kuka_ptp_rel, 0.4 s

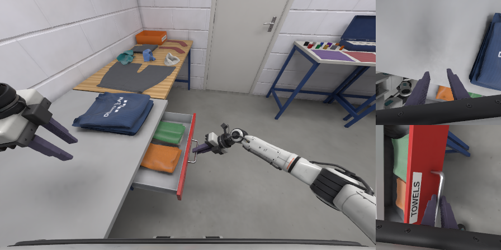R joints 42 30 -65 71 -86 47 24, 510 -44 704, 12 69 -71, -12 -70 -71, 12. L joints 112 83 -97 127 97 -98 -31, 347 357 1002, 8 2 -100, 96 26 9, 46. Torso joints 359. Base. Head 0 48. Camera 149 0 1327, 67 0 -74, 0 -100 0

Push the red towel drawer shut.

R: PTP_REL {A1 1.56, A2 -4.66, A3 -1.53, A4 -2.66, A5 -2.36, A6 -1.09, A7 2.94}
R: GRIP(0.4)
